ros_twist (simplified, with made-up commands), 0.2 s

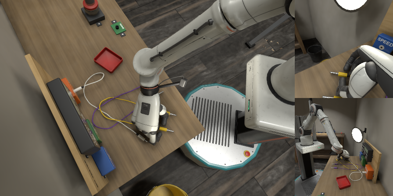R 479 250 -2, -45 8 -89, 18 98 0, 11, tips 25 44 154, 25 90 156, 9 62 105, -14 57 94, -30 56 85. Base. Camera 574 400 745, -1 -34 -94, -97 -21 9

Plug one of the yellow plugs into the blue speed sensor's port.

twist: {linear: {x: -0.002, y: -0.001, z: -0.003}, angular: {x: 0.00, y: 0.00, z: 0.00}}
gripper: {position: 0.011}
thumb: {thumb_x: 0.000, thumb_y: 0.000, thumb_z: 0.000}
index: {index_x: 0.000, index_y: 0.000, index_z: 0.000}
middle: {middle_x: 0.000, middle_y: 0.000, middle_z: 0.000}
ring: {ring_x: 0.000, ring_y: 0.000, ring_z: 0.000}
little: {little_x: 0.000, little_y: 0.000, little_z: 0.000}
cmd_vel: {linear: {x: 0.000, y: 0.000}, angular: {z: 0.00}}
